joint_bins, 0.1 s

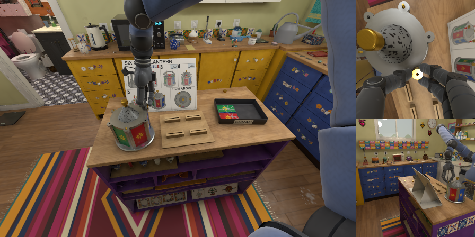R joints 132 17 -122 112 -51 33 -156, 666 36 170, -5 11 -99, 95 -31 -8, 12, tips 0 -18 176, 15 17 177, -15 17 177. Torso joints 574. Camera 138 -18 555, 72 -13 -68, -18 -98 0

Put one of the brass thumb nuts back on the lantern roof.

127 128 130 128 125 127 146 0 128 128 128 128 128 128 128 128 128 127
